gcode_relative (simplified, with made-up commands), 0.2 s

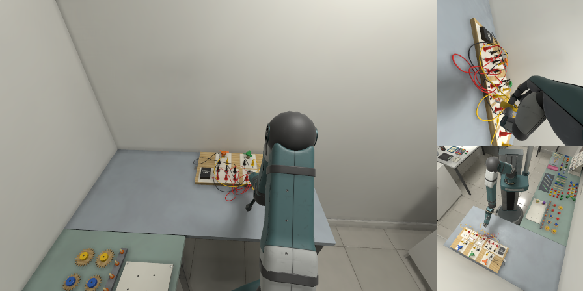R 521 -266 122, 17 -52 -84, 98 2 19, 0, tips 18 35 106, 19 56 107, 7 45 63. Base. Camera 19 142 873, 72 -29 -63, -37 -93 0

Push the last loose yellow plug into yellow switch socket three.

G91 G1 X-19.3 Y-60.6 Z1.1 A-7.2 B3.3 C-0.6 S0.3
